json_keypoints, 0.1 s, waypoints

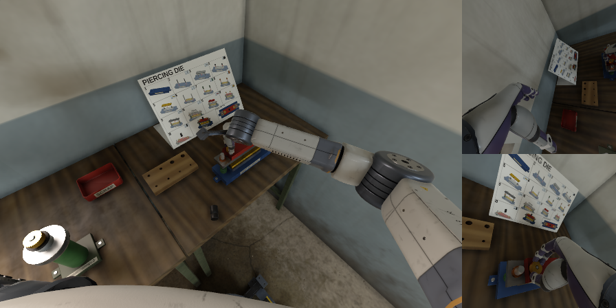R 583 87 989, 2 2 -100, 95 30 2, 19, tips 15 29 124, 24 63 126, 7 65 125, -10 40 58, -21 40 52. L 358 515 1380, 0 0 -100, -100 0 0, 96, tips 15 12 123, 21 -106 124, 4 -106 125, -13 -107 122, -28 -104 102. Base. Head 9 51. Camera 126 12 1518, 63 10 -77, 15 -99 0
{"right": {"points": [581.3, 84.5, 1108.8, 564.6, 80.9, 988.4, 602.0, 92.8, 989.3], "thumb": [15.2, 29.4, 124.2], "index": [24.2, 62.9, 125.6], "middle": [6.6, 64.6, 125.1], "ring": [-9.7, 40.5, 57.7], "little": [-21.3, 39.7, 52.4]}, "left": {"points": [357.9, 515.0, 1499.7, 299.9, 515.0, 1379.7, 415.9, 515.0, 1379.6], "thumb": [15.0, 12.0, 123.1], "index": [21.1, -105.7, 124.2], "middle": [4.0, -106.2, 125.3], "ring": [-12.5, -106.9, 121.5], "little": [-28.1, -104.4, 102.2]}, "base": [0.0, 0.0, 0.000], "head": [0.156, 0.883]}

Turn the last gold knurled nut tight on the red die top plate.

{"right": {"points": [580.6, 84.3, 1108.8, 570.7, 87.3, 988.6, 595.9, 86.4, 989.1], "thumb": [16.6, 43.4, 120.3], "index": [22.2, 55.2, 122.5], "middle": [6.2, 56.9, 122.2], "ring": [-9.9, 40.8, 57.1], "little": [-21.3, 40.7, 51.4]}, "left": {"points": [357.3, 514.4, 1500.1, 299.3, 514.5, 1380.1, 415.3, 514.5, 1380.1]}, "base": [0.1, -0.2, 0.000], "head": [0.151, 0.883]}
